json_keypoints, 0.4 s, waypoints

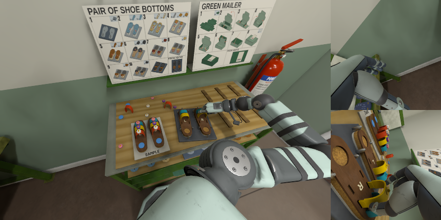R 269 -484 959, 48 -5 -88, 58 77 28, 28, tips 12 11 105, 12 64 105, 5 38 53, -8 36 47. L 448 356 1106, 0 0 -100, -100 0 0, 81, tips 13 10 103, 18 -89 104, 3 -89 105, -11 -90 102. Base. Head -41 49. Camera 110 -53 1454, 49 -43 -76, -66 -75 0
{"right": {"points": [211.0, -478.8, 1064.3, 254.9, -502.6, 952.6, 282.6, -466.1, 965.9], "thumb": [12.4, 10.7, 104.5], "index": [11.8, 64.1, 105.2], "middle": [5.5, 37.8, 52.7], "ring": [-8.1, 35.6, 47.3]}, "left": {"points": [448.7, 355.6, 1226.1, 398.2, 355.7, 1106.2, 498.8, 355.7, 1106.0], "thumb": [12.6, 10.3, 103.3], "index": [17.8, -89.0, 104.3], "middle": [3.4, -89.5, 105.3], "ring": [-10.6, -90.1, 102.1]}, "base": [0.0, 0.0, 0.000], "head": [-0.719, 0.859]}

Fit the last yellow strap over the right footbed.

{"right": {"points": [210.3, -478.2, 1050.0, 258.6, -496.2, 940.4, 277.6, -471.2, 949.5], "thumb": [13.6, 29.0, 101.6], "index": [14.1, 46.3, 101.4], "middle": [5.5, 37.8, 52.6], "ring": [-8.1, 35.6, 47.2]}}
